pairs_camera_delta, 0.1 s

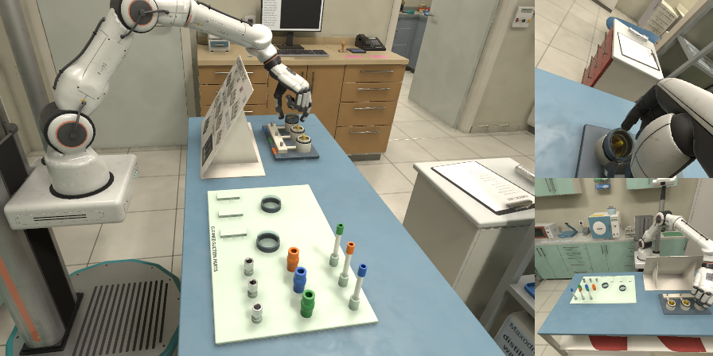R 92 -232 1296, -5 87 50, 98 14 -16, 37, tips 21 26 176, 21 107 178, 9 62 105, -14 57 93, -31 55 84. Base. Camera 541, 4 -85 -52

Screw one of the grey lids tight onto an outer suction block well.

position x=-1 y=-1 z=+0 rotation rx=+1.7 ry=-14.4 rz=-8.9 grip=+1 thumb thumb_x=+0 thumb_y=+0 thumb_z=+0 index index_x=+0 index_y=+0 index_z=+0 middle middle_x=+0 middle_y=+0 middle_z=+0 ring ring_x=+0 ring_y=+0 ring_z=+1 little little_x=+0 little_y=+0 little_z=+0
